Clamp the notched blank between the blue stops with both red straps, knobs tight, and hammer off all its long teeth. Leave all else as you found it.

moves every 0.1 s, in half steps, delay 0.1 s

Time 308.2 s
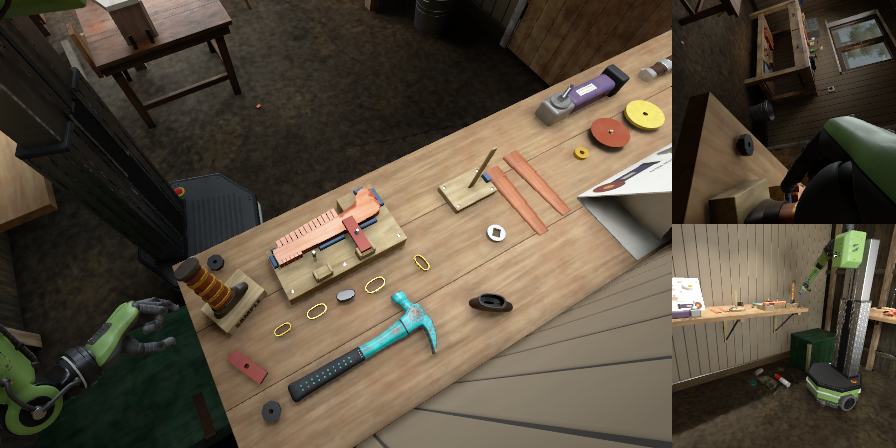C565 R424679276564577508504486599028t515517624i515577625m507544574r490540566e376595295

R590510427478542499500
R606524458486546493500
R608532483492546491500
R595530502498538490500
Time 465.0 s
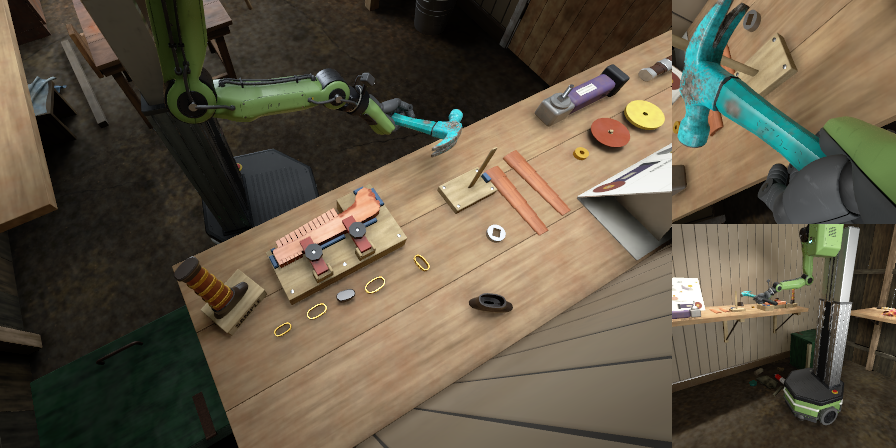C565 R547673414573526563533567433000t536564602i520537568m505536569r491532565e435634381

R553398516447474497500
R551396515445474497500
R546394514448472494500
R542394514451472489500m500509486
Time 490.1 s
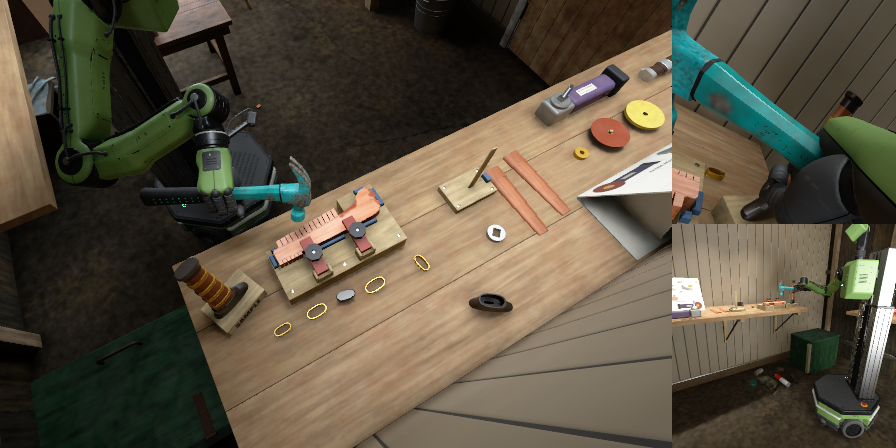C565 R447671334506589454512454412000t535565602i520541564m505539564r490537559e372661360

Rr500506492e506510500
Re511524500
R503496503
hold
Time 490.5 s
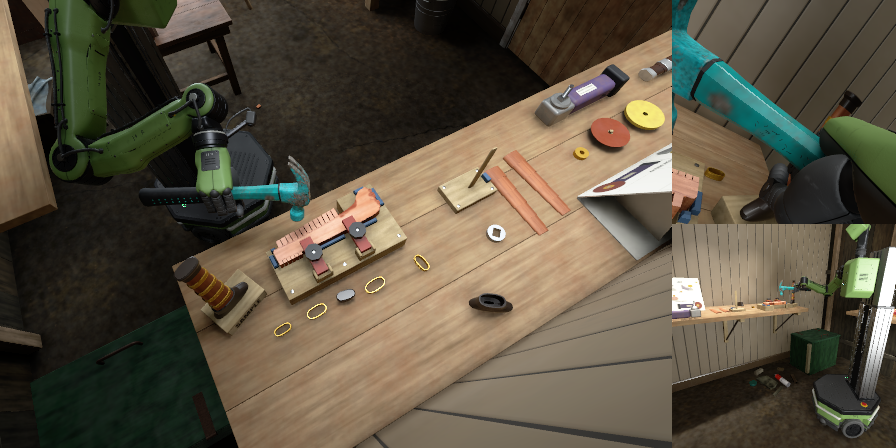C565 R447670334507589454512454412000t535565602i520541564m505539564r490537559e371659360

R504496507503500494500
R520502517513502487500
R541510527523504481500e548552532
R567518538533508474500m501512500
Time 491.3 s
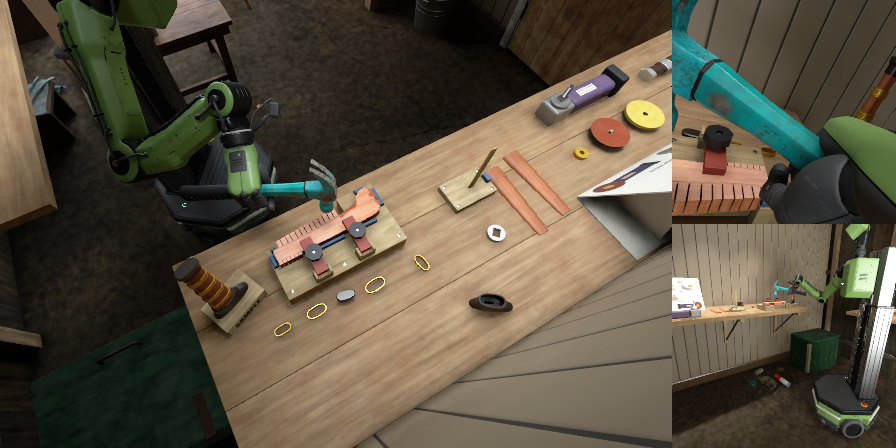C565 R465676344522596482498482402000t535565602i521541564m506539565r490537559e391673373

R601520544543520475500m499512500e602506562
R600520548541524477500
R595518555541528477500
R594504559537530475500e581480555
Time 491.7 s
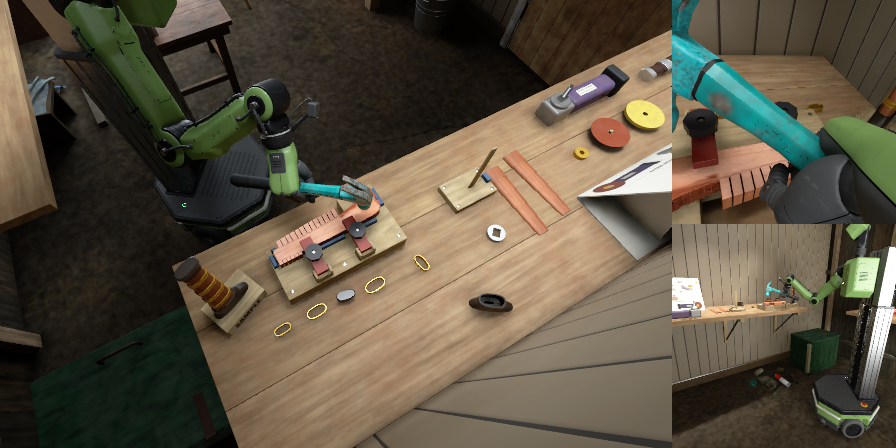C565 R489683355538592509479518404000t535565602i521542564m506539565r490537559e418675388

R588500565534530475500
R584492569531532475500m500511500
R581498572531530478500
R582500570527526479500
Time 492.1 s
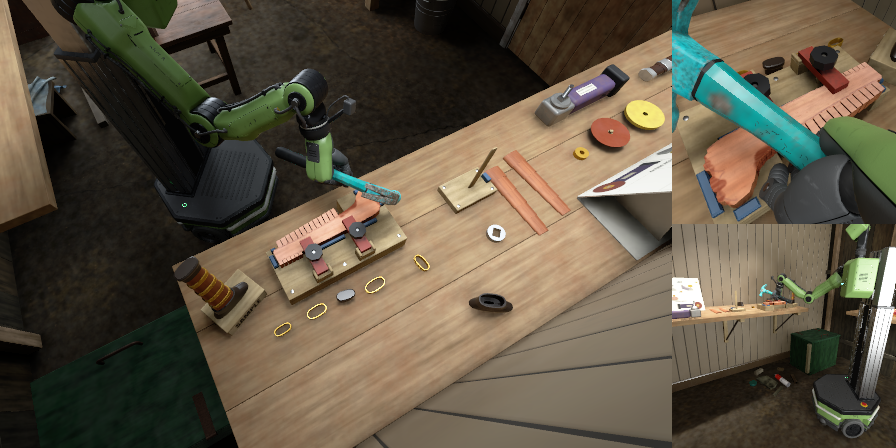C565 R507683368552583520464542417000t535565602i521542564m506539565r490537559e429670397

R578506569523522481500
R575512569521518479500
R574516567519518476500i499506493m500511499
R574524565519522471500
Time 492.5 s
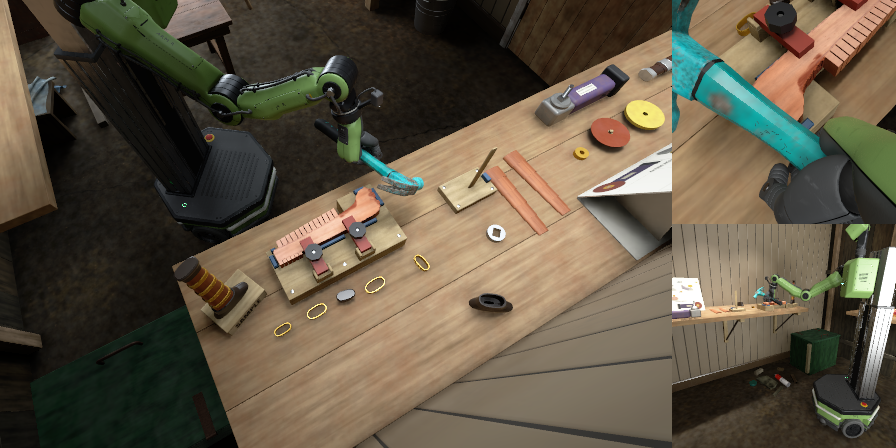C565 R528686386568570524457564436000t535565602i521542564m506539565r490537559e441663412

R573528560520526466500
R566532559520530464500m499511499
R557530553523530461500i499506492
R549530547525530462500
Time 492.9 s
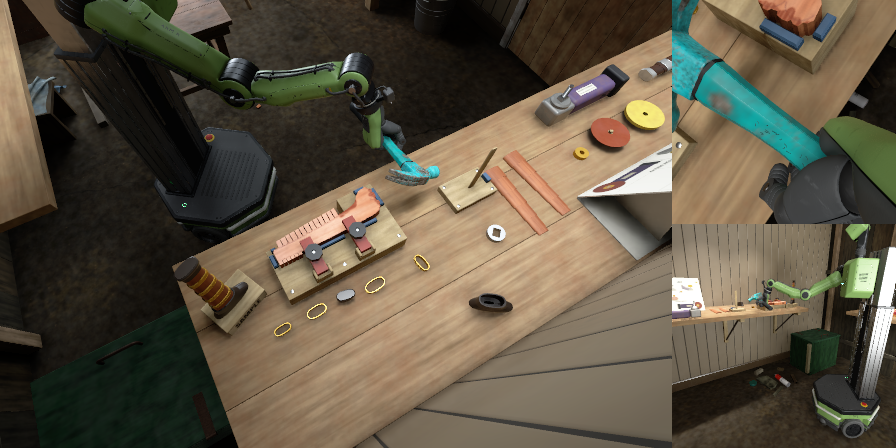C565 R543691399583552519462579453000t535565602i520542564m506539565r490537559e443663419

R540526539526528464500
R528518529522524468500
R515514516516516476500
R504504501507508487500
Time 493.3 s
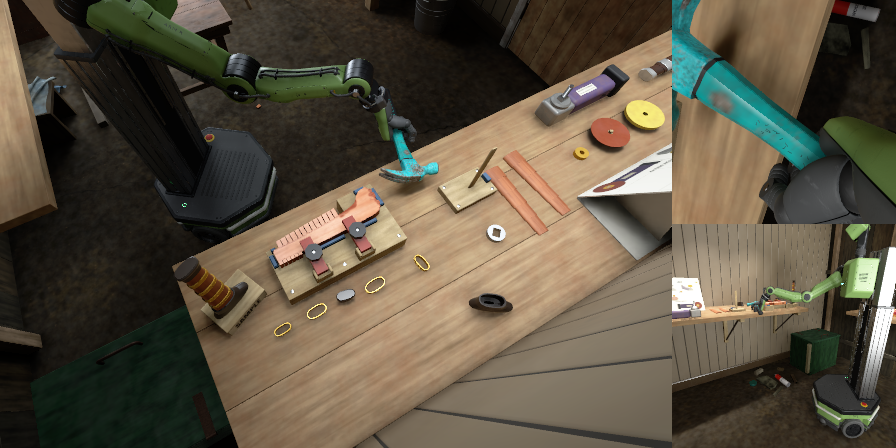C565 R553696410596526507476594476000t535565602i520542564m505539565r490537559e442667427

Ri500505492
R496496487
R496496487496498504500m500511499
R497496489494498506500
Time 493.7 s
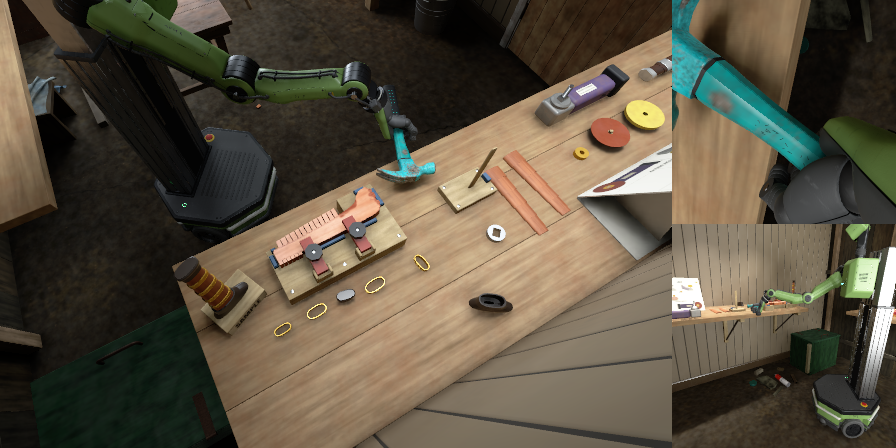C565 R555697412598520504481596482000t535565602i521541564m505539564r490537559e441669428

hold
R496496487494500503500
R496498487494500503500r499507493e503510492
R497508486
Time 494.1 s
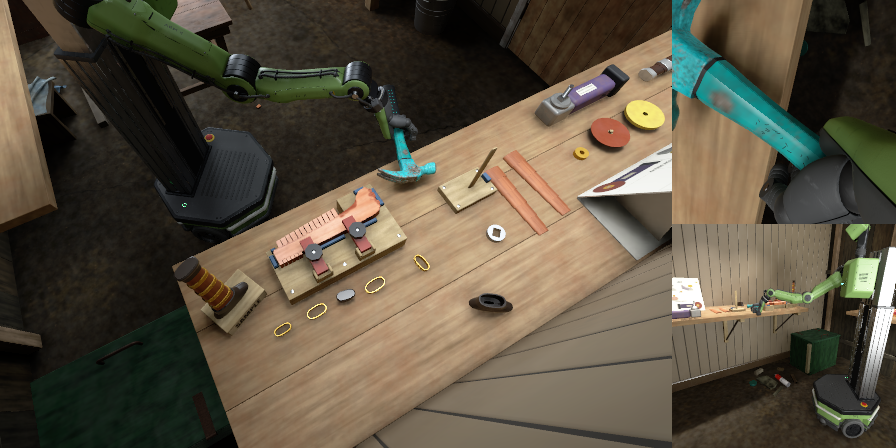C565 R555697412598521505480596481000t535565602i521541564m506539564r490537559e442668428

R497518486i499505492
R497522486494502503500
R495526486
R495524486
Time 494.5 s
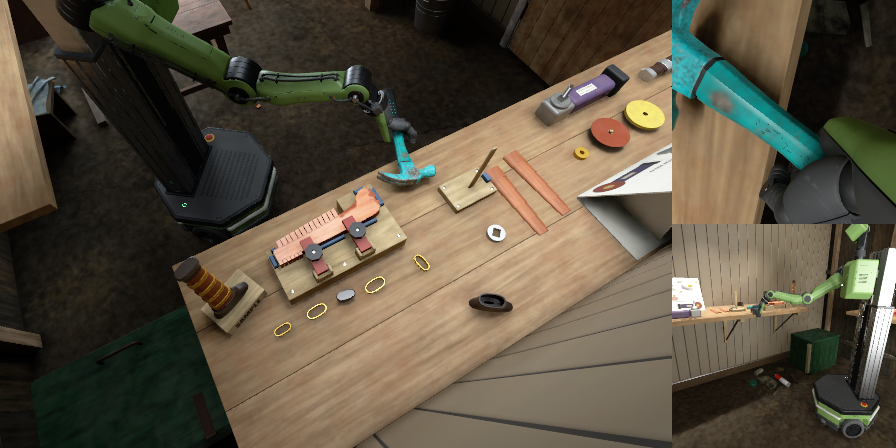C565 R555702411597522505479596481000t535565602i521541564m505539564r490537559e442670428

R495522486
R496512487
hold
hold
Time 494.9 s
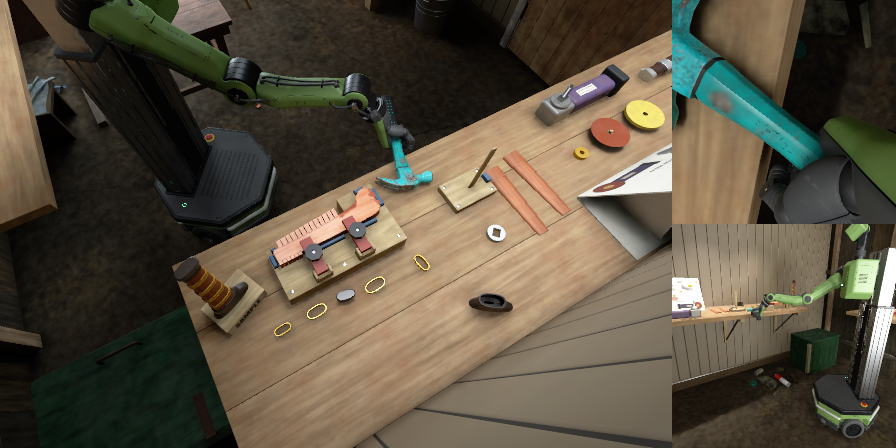C565 R554706411597522505479596480000t535565602i521541563m505539564r490537559e441670427

hold
R497500489
R497504489
R497504489
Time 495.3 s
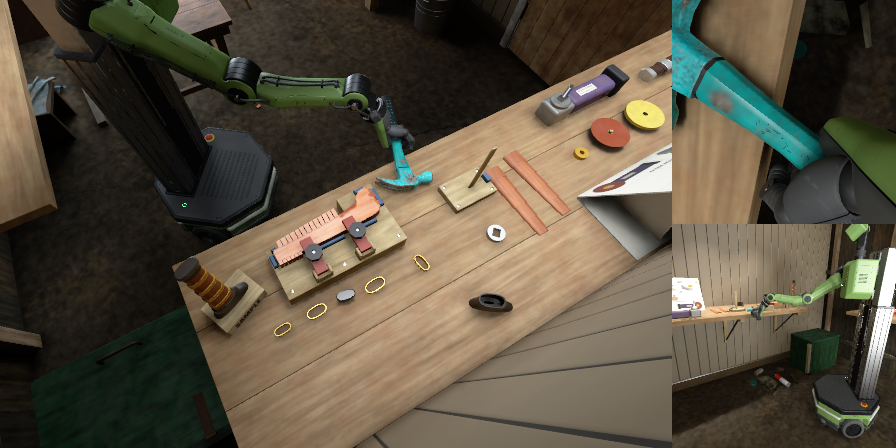C565 R554706411597522505479596480000t535565602i521541563m505539564r490537559e441670427

R496502490
hold
hold
R500500494500502500500i500500501m500501500r500501500
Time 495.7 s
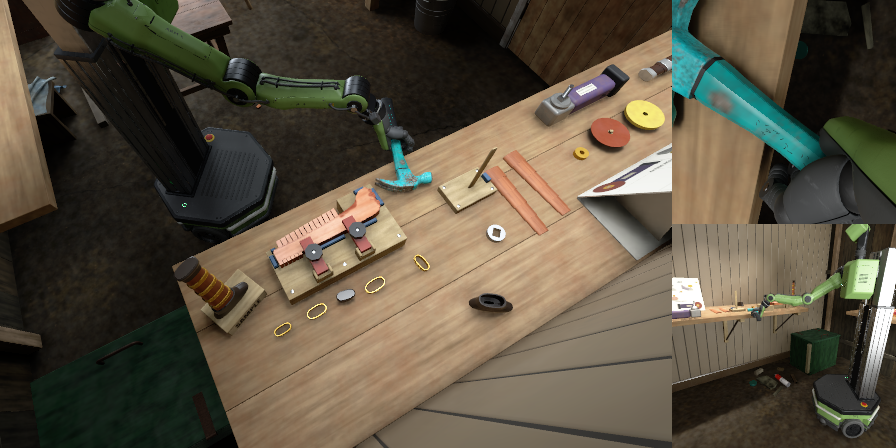C565 R554707410597522505479596480000t535565602i520541563m505539564r490537559e441671427

Rt499495506i500496512m500500503r500500501
R499500496t498477518i500500538m500502522r500496510
Rt494451523i501528557m499529552r499511544
Rt486442516i504565547m499561555r497549559
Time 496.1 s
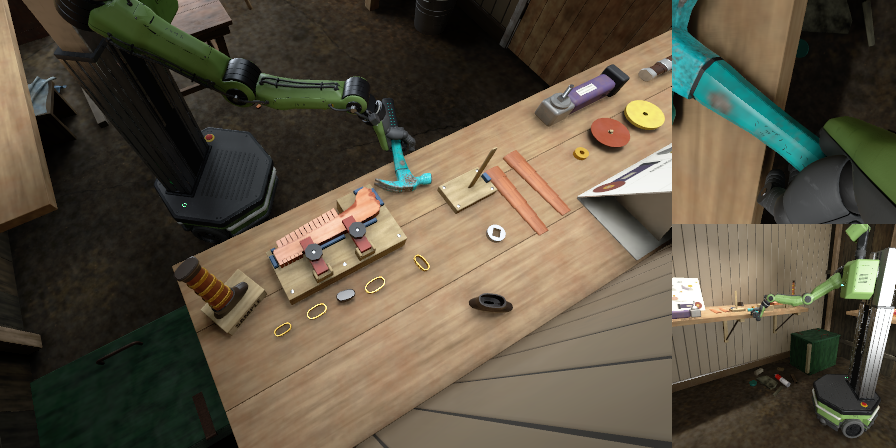C565 R554707410598521504480596480000t535550615i520536590m505537579r490533568e441671427

Rt486454505i501558522r498566546
Rt488469496i499537499r499557516
Rt492484496m500517499r500528500
Ri499506498m500511499r500512498
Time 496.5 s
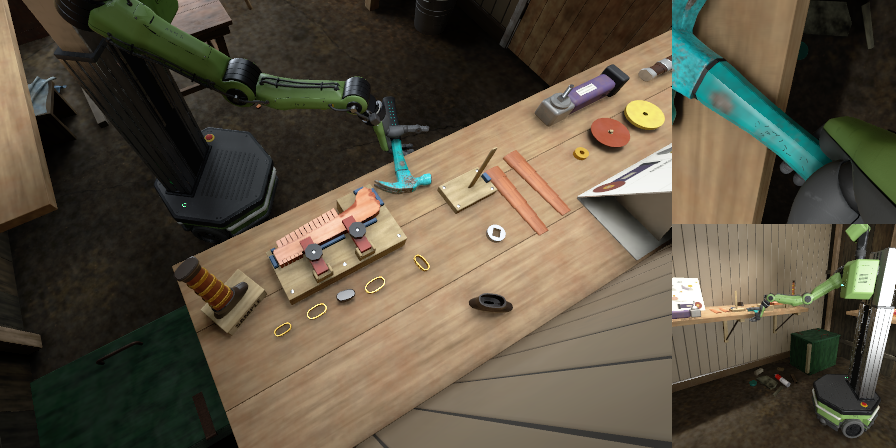C565 R554707409598522504479596480091t518493624i521602625m504597626r488599623e441670427

hold
hold
hold
R496502507504504496500
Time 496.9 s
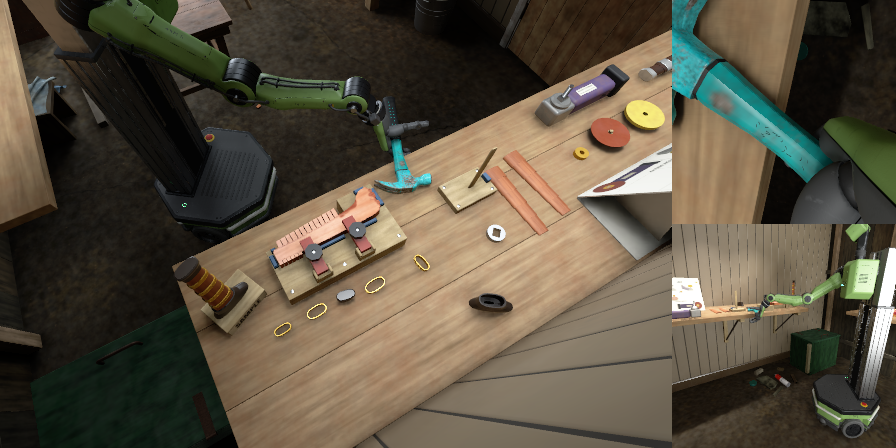C565 R554707409598522504479596480096t515488623i521606624m504606625r488606622e441670427

R491504514510508493500
R490506530511506492500
R492504541510502490500
R495504555510500490500
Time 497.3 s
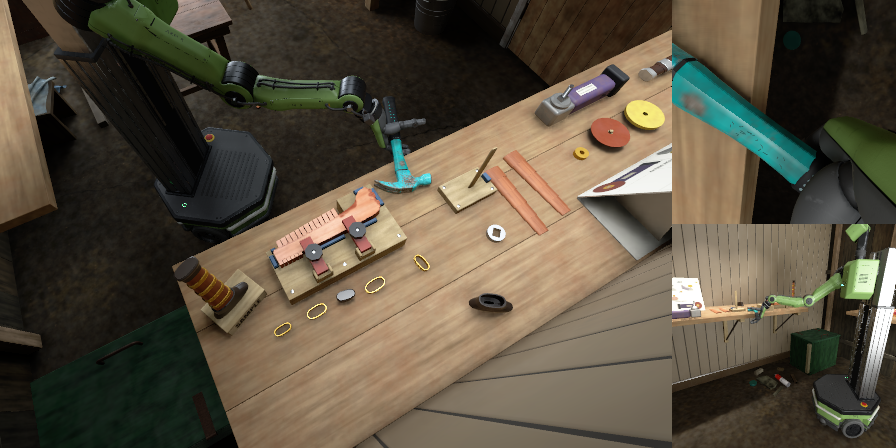C565 R553707413599517501483598487096t515488623i521606624m504606625r488606622e439674429

R496502559510498490500
R499502559509496492500
R502502554507496493500
R507498541506498494500
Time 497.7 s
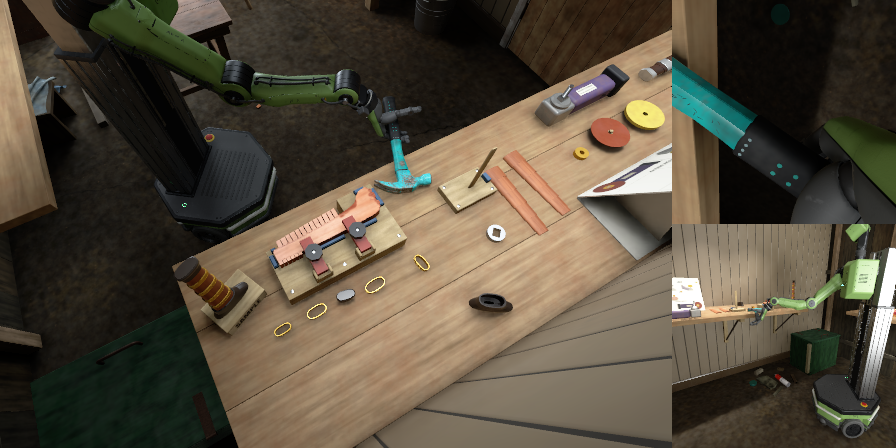C565 R552708427599510504490599494096t515488623i521606624m504606625r488606622e435679436

R510496527504498499500
R508496514
hold
hold
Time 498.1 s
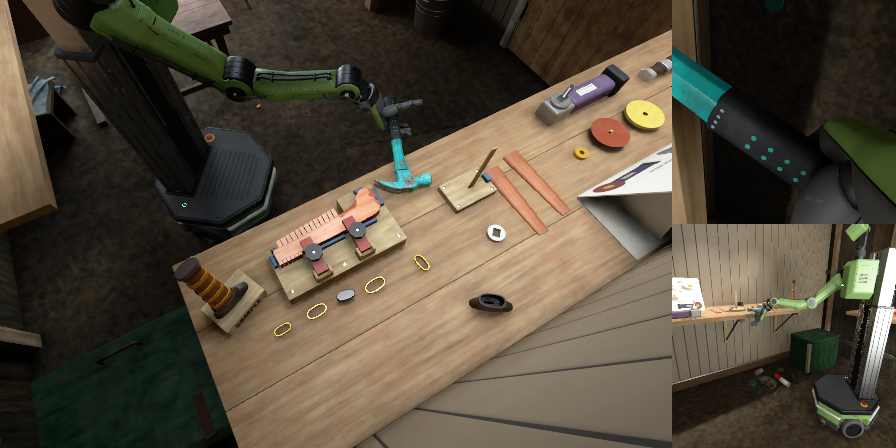C565 R554707430599509505491599496096t515488623i521606624m504606625r488606622e436678437

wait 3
R499498501
R496498504
hold
R499500501500500500500
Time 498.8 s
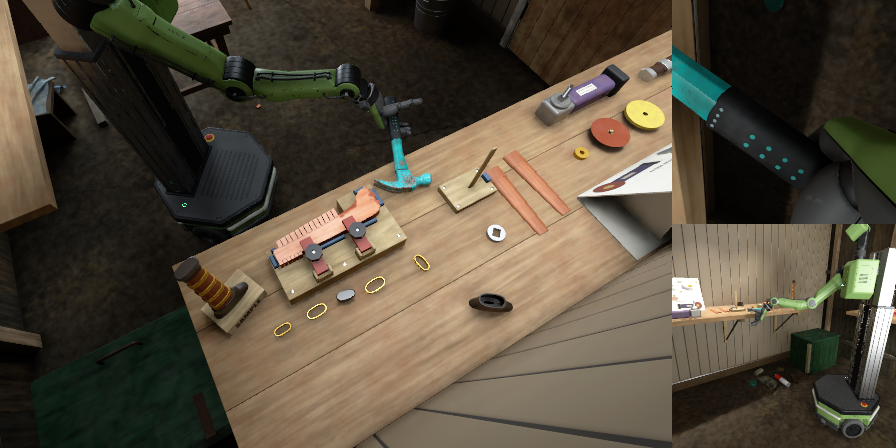C565 R553707431599509505491600496096t515488623i521606624m504606625r488606622e436678438

R500500500
hold
Rt501500500i500501500
Rt519509502i501507497m500504500r500501499
Rt549540496i502516492m500514497r499509497
Rt558570478i504529481m500534488r497520491
Rt534588459i505527480m500533485r496526486
